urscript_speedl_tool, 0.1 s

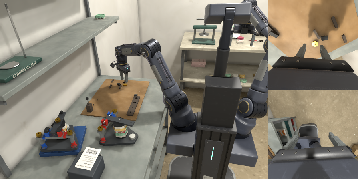R 633 488 1249, 0 100 0, 96 0 -27, 110. L -125 728 1323, 0 100 -1, -60 0 80, 48. Base. Camera 799, -4 53 85, 100 7 0

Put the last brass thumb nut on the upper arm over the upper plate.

speedl(in_tool([0.000, 0.000, 0.000, 0.00, 0.00, 0.00]), a=5) # right
rq_move(0) # right
speedl(in_tool([-0.004, 0.016, 0.060, 0.00, 0.00, 0.00]), a=5) # left
rq_move(143) # left
set_base([0.000, 0.000, 0.00])
